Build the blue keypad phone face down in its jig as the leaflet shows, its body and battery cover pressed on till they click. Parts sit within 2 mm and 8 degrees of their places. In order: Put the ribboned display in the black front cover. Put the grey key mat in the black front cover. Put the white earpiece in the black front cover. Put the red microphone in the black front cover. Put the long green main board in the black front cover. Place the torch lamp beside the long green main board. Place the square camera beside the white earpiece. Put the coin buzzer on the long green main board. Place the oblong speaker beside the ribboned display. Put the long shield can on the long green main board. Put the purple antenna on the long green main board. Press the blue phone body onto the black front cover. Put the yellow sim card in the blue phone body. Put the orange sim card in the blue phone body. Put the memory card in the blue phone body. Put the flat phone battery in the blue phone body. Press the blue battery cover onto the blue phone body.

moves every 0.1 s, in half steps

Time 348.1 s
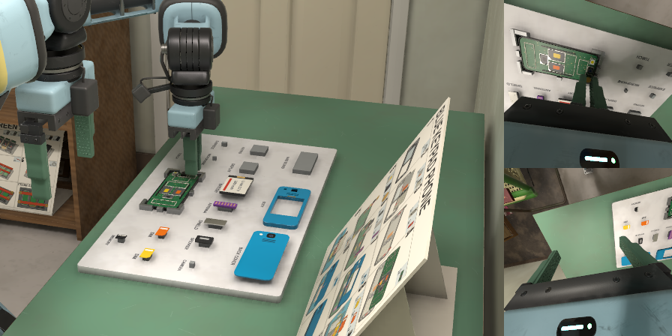C526 R442610481500600500525500597110e401569417 L474656575500600500526500597009e467592651

L500508500
hold
hold
L502502501
L500504500
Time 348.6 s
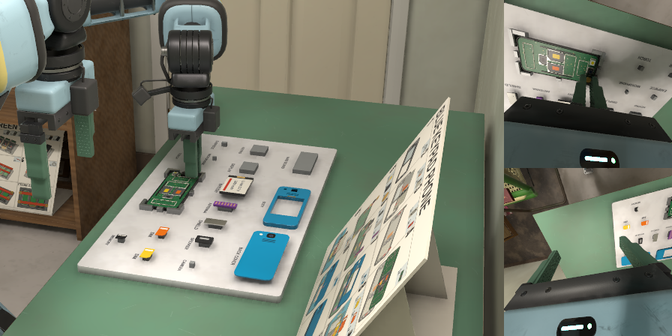C526 R442610481500600500525500597110e401569417 L474657575500600500526500597009e467593651

L500506500
hold
hold
L500502500500502500504
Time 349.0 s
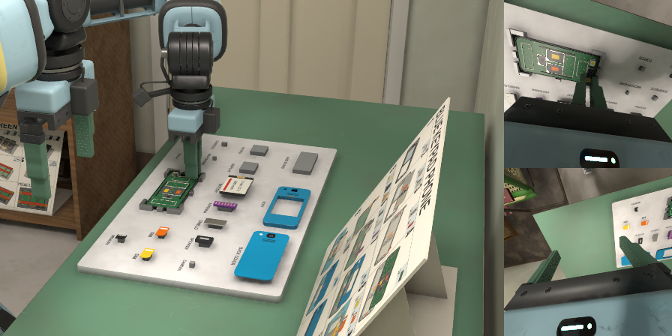C526 R442610481500600500525500597110e401569417 L474657575500600500526500597009e467593651

hold
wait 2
L500500500
L500498500
L500494500500500500504
